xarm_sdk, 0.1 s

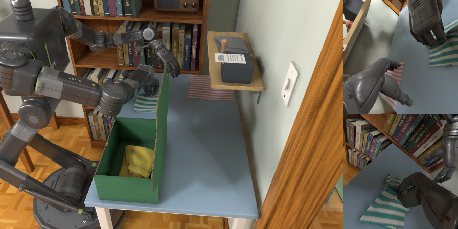R 412 204 810, 0 1 -100, 11 99 1, 0, tips 16 45 121, 21 59 124, 4 59 124, -13 58 122, -27 60 109. L 516 353 863, 23 12 -96, -59 81 -4, 96, tips 15 12 123, 21 -104 125, 4 -106 125, -13 -107 122, -28 -104 102. Base. Camera 526 -984 1623, 1 78 -62, 100 0 1
right.set_servo_cartesian([411.7, 203.7, 809.6, 179.5, -0.1, 173.5])
right.set_gripper_position(0)
right.move_thumb(16.3, 45.2, 120.7)
right.move_index(20.9, 58.7, 124.1)
right.move_middle(4.4, 59.1, 123.5)
right.move_ring(-12.8, 57.6, 121.6)
right.move_little(-27.5, 59.6, 109.3)
left.set_servo_cartesian([515.8, 353.0, 863.0, -177.7, 15.2, -143.4])
left.set_gripper_position(850)
left.move_thumb(14.7, 12.0, 123.0)
left.move_index(20.9, -103.8, 124.9)
left.move_middle(3.7, -106.5, 125.2)
left.move_ring(-12.6, -106.9, 121.8)
left.move_little(-27.7, -104.0, 102.4)
base.move(0.0, 0.0, 0.0)

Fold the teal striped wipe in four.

right.set_servo_cartesian([412.1, 203.5, 829.0, 179.5, -0.1, 173.5])
right.move_thumb(17.3, 52.3, 117.7)
right.move_index(20.6, 51.8, 121.9)
right.move_middle(4.4, 58.7, 123.5)
right.move_ring(-12.8, 57.1, 121.6)
right.move_little(-27.4, 59.1, 109.3)
left.set_servo_cartesian([515.9, 353.0, 862.9, -177.7, 15.2, -143.4])
left.move_thumb(14.7, 12.5, 122.5)
left.move_index(20.9, -105.8, 124.6)
left.move_middle(3.7, -106.7, 125.2)
left.move_ring(-12.5, -106.5, 121.8)
left.move_little(-27.7, -104.2, 102.3)
